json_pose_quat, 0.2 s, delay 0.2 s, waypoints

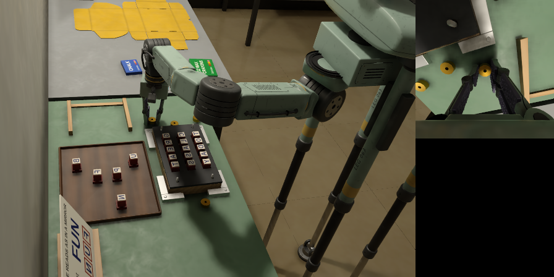R 631 -250 21, 1 0 -100, 95 -30 0, 23. Base. Camera 881 838 879, -30 -71 -63, -95 28 14
{"arm": {"position": [0.631, -0.250, 0.021], "rotation": [0.000, 0.807, 0.590, 0.004], "gripper": 0.023}, "base": [0.000, 0.000, 0.000]}

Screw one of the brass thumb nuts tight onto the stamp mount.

{"arm": {"position": [0.626, -0.227, 0.051], "gripper": 0.015}}
